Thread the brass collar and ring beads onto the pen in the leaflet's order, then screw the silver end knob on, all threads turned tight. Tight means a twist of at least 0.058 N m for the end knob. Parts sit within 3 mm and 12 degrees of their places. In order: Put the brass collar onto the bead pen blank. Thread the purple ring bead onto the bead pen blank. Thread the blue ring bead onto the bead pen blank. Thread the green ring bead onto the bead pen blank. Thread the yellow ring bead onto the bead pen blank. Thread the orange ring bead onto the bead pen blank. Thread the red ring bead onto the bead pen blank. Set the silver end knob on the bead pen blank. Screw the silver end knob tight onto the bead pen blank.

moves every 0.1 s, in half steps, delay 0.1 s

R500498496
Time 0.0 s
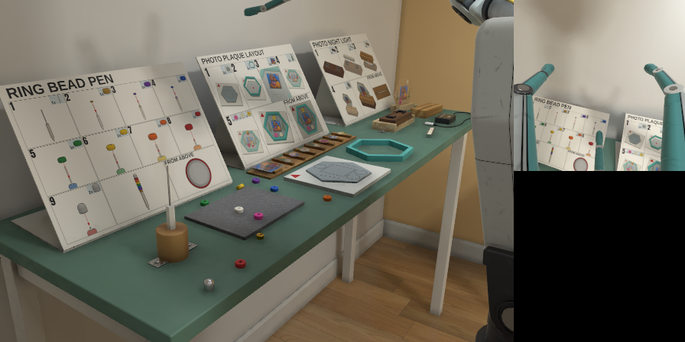C520 R496487499412507548546539580175t500404700i583548700m417548700e620503526

R499502493498500499500
R493514483494496494500e504498500
R486536463486492488500e495488497
R478564440473488478500e481476494
R476590414463486468500e468466492
R484612393452486458500e461454488
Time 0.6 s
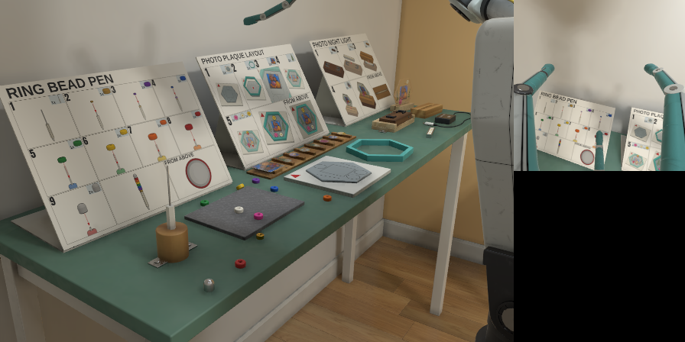C520 R494492495411515544546541579175t500404700i583548700m417548700e618501525

R497626377446488450500e453444481
R515630369440492442500e452438476
R532624367441498438500e450434470
R549612374443504437500e453434465
R555594387450510438500e459436466
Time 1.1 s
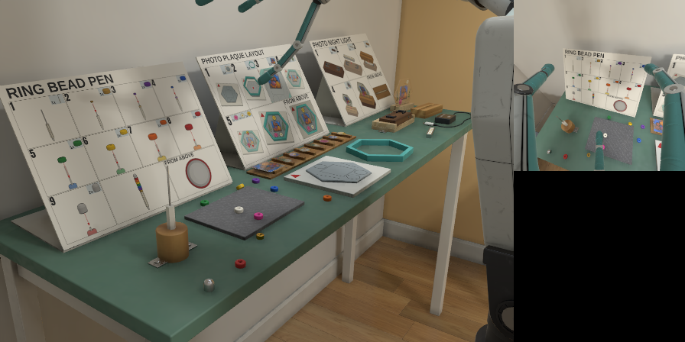C520 R495520470421556524556551565175t500404700i583548700m417548700e607489521

R558574402456514444500e465444467
R553554420464516453500e472454471
R543536442474514465500e482468479
R528520465485510478500e491482488
R515510481
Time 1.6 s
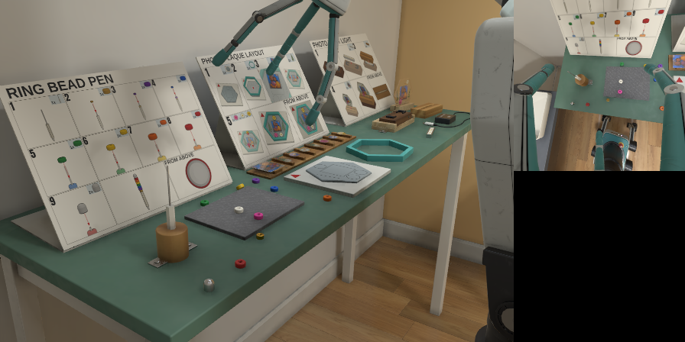C520 R507537451449585509579542545175t500404700i583548700m417548700e599477514

R508504490497502494500
R503500495
hold
hold
hold
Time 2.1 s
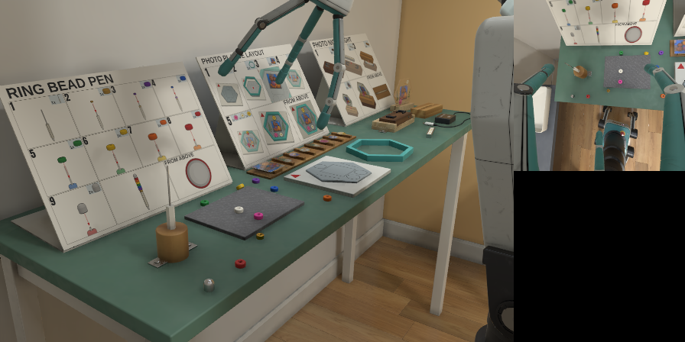C520 R510539449454588507582539542175t500404700i583548700m417548700e598476513

hold
R498496495
hold
R498496495
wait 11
R497508496501500498500t500504500i497498500m503498500
R497518496502500496500t500509500i492495500m508495500
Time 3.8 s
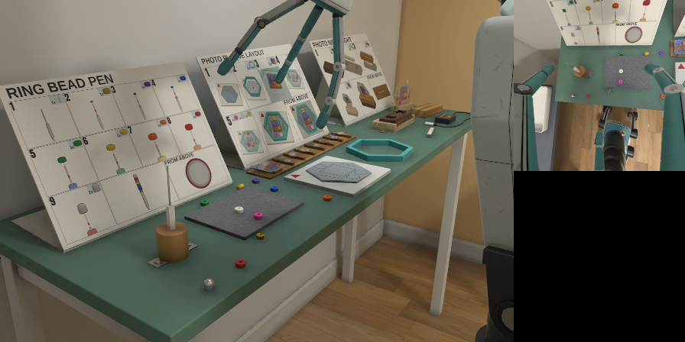C520 R510538449454588507582539542175t500404700i583548700m417548700e598476512

R495532497501500494500t500512500i490494500m510494500
R493542496502500492500t500511500i490495500m510495500
R492548498501500489500t500511500i490495500m510495500
R490550497501502489500t500511500i490495500m510495500
R490550497501502489500t500511500i491494500m509494500
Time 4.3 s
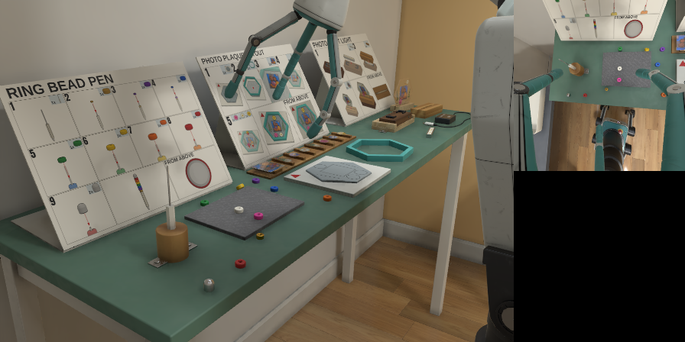C520 R509546449458591508584535542144t500422700i568539700m432539700e594478512

R490550497503502490500t500511500i491494500m509494500
R492550498503500490500t500511500i490494500m510494500
R492550498503500490500t500511500i490495500m510495500e474516497
R492550498501500489500t500511500i490495500m510495500e473516495
R490550497501502489500t500511500i490494500m510494500
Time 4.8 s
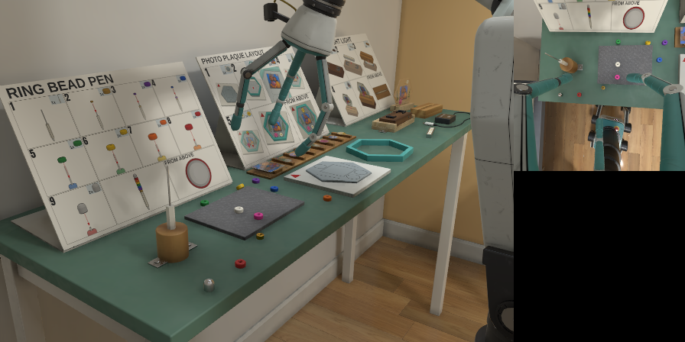C520 R507557449465593510586528542108t500440700i552531700m448531700e587481511

R490550497501502489500t500511500i490494500m510494500
R492550498503500490500t500512500i490494500m510494500
R492550498503500490500t500512492i490494493m510494493
R492550498503500490500t500512481i490494483m510494483
R490550497501502489500t500512470i490494473m510494473
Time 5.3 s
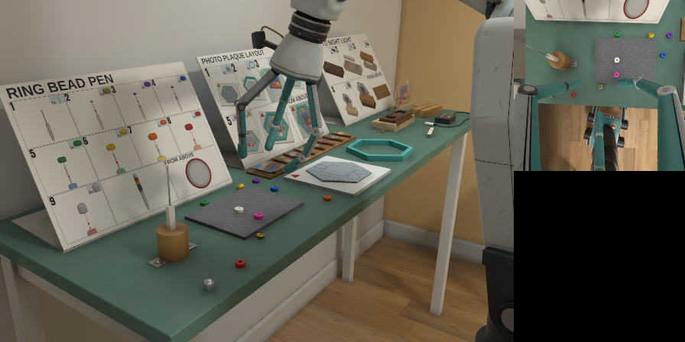C520 R506567449472595511588521542069t500460695i536521696m464521696e581485510

R490552497501502489500t500511476i491495475m509495475
R490550497501502489500t500511487i491495485m509495485
R492552498503500490500t500510497i491495494m509495494
R492550498503500490500t500505500i495497499m505497499
R492550498503500490500t500505500i495497500m505497500
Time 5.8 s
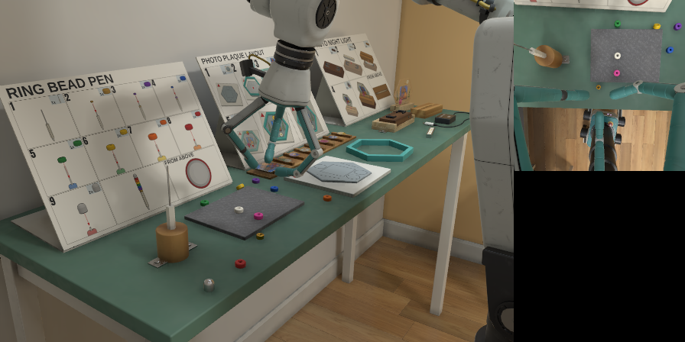C520 R505579449480597513590513541031t500479667i519511667m481511667e572491508

R490550497501500489500t500504500i496497500m504497500
R490552497501500489500t500506497i494496497m506496497e470524488
R490552497501502489500t500502500i498499500m502499500e472522489
R492552498503502490500t500504498i495497498m505497498
R495550497503502490500t500499502i501501502m499501502
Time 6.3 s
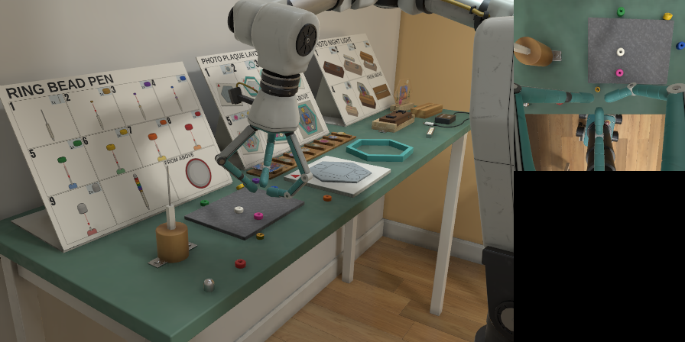C520 R503589449487598514591506541020t500484666i514508666m486508666e567495506

R494550499503500490500
R496550498
R496550498
R499546497
R499536497
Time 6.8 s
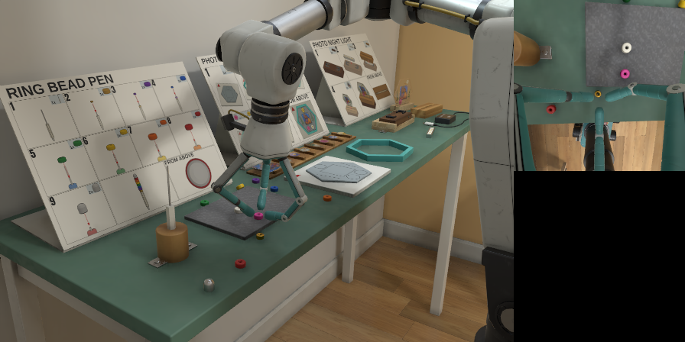C520 R503599449492599515591501541021t500483668i515508668m485508668e562500504

R500524496
hold
hold
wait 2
R500504500
R500512500
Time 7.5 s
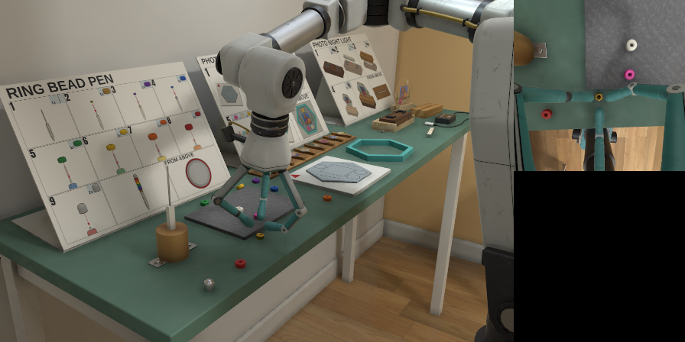C520 R503603449492599515591501541021t500483668i515509668m485509668e561503504

R500522500
R500528500
R501528498
R501524498
R501516498
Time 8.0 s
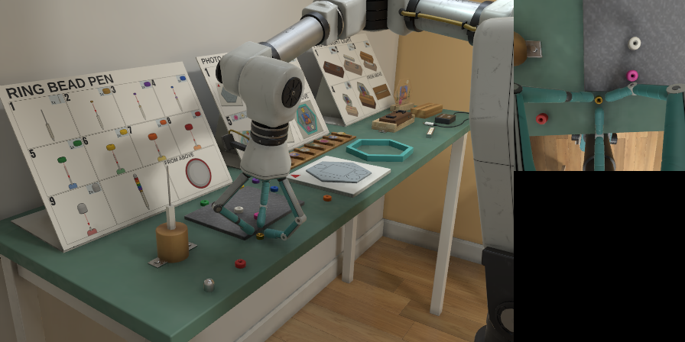C520 R503608450492599515591501541021t500483668i515509668m485509668e560506504

hold
hold
Rt500503500i498499500m503498500
Rt500505500i496498500m504497500
Rm504497500
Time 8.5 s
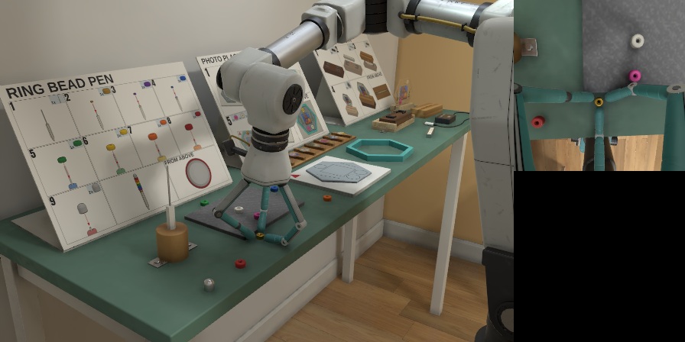C520 R503610450492598515591501541020t500484667i514508667m486508668e560507504

Rt500501499i500499500m501500499
R499500497498502499500t500503498i497498498m504498498
R505500496494506499500
R508500493489512496500i498499499m503498499
R512500491483520493500t500501500
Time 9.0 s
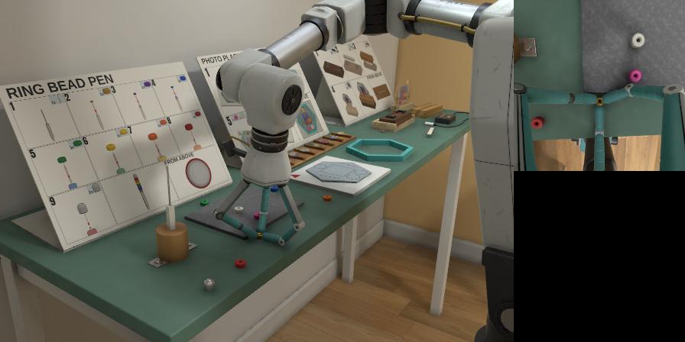C520 R503610450492599514592501540009t500489666i510506666m491505666e560507504

R511502492478524490500m501499500
R508504493478524490500m501500500
R506506497483518493500t500499500i501500500m499500500
R505506496489512494500m499500500
Rm499500500
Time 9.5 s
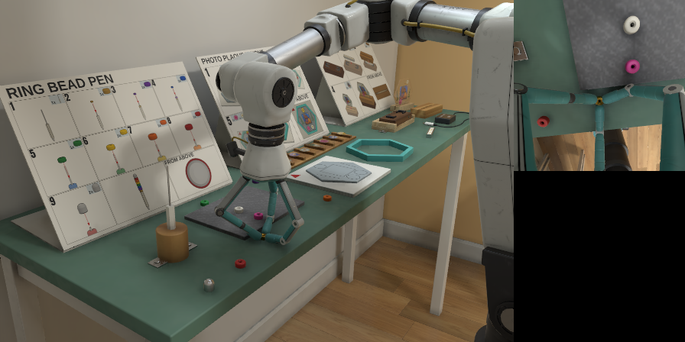C520 R505610448499600502596501526010t500489666i511506666m491506666e564512508

hold
R502502496500500500500t500498502i501501502m502499501
Rm503498501
Rm504498501
Rt500501500i498499499m501500499
